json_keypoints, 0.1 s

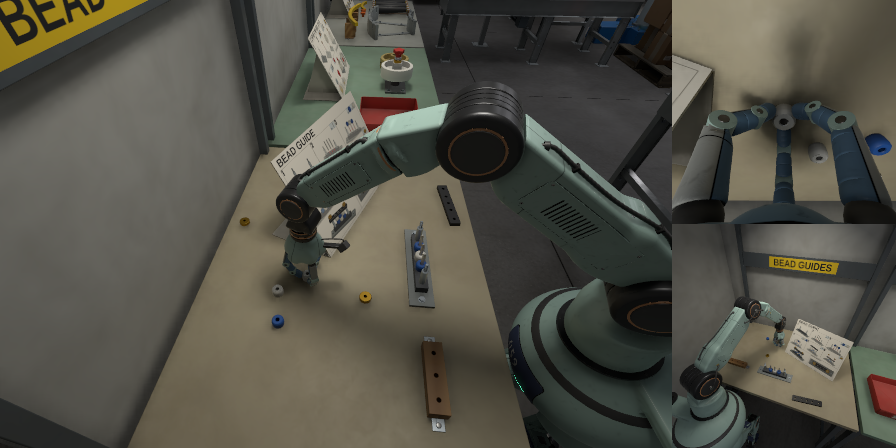R 543 -183 21, 0 0 -100, 55 84 0, 22, tips 0 -19 146, 16 9 146, -17 10 146. Base. Camera 449 312 703, 3 -70 -71, -100 -4 -1
{"arm": {"points": [542.7, -183.0, 141.2, 531.8, -200.8, 21.2, 554.8, -165.7, 21.2], "thumb": [0.0, -18.6, 146.2], "index": [15.7, 9.2, 146.3], "middle": [-17.4, 10.0, 146.0]}, "base": [0.0, 0.0, 0.000]}

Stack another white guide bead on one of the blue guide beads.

{"arm": {"points": [536.6, -183.3, 158.6, 529.9, -194.7, 38.6, 544.6, -172.3, 38.6], "thumb": [0.0, -8.6, 141.5], "index": [3.0, 1.9, 139.0], "middle": [-4.1, 2.3, 139.5]}}
